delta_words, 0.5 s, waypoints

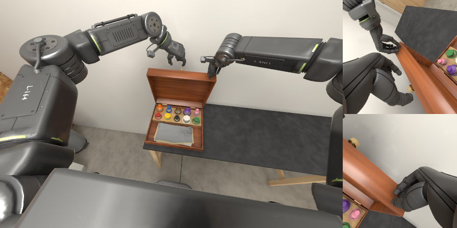R 196 365 492, 0 100 0, 15 0 99, 6, tips 12 30 105, 18 48 105, 3 49 106, -11 49 102, -23 50 92. L 29 317 517, 6 93 37, -99 0 15, 28, tips 13 -11 104, 13 -67 106, 5 -37 63, -8 -34 56, -18 -33 50. Base. Head 8 55. Camera 1574, 0 82 57, 100 0 0

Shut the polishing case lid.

R right 1 down 3 tipaway 0 open 1t500499500i500504500m500500500r500500500l500500500 L right 26 down 30 away 39 tipaway 0 close 1t500500500i500500500m500501499r500500500l500500500 B500500500
